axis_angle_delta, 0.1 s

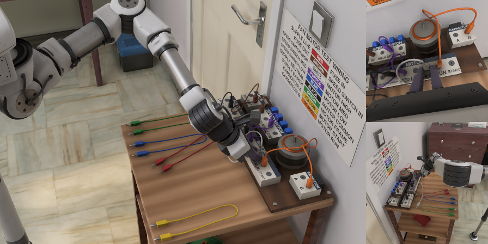R 732 -320 877, 61 -19 -76, -30 -95 0, 17. Base. Camera 80 -944 1802, 41 61 -68, 83 -56 -1

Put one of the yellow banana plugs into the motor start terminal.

position: -0.5 0.2 0.6
